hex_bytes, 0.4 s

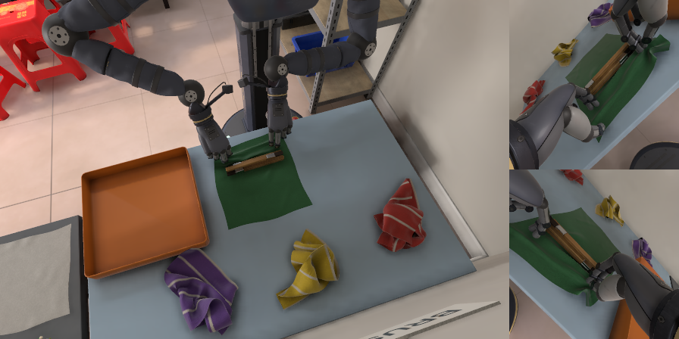R -125 811 466, 0 100 0, 52 0 -85, 0, tips 15 50 120, 23 53 124, 5 53 124, -10 43 56, -22 42 51. L 36 829 541, 0 100 -3, -6 3 100, 36, tips 15 -21 124, 24 -72 126, 6 -72 125, -10 -41 66, -21 -39 60. Base. Camera 847, -3 89 45, 100 3 0

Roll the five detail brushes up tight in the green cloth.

800800800800800800FFF8008008008008008008008008008008008008008008008048008318008008009F6800800800800800800800800800800800800800800800800800800
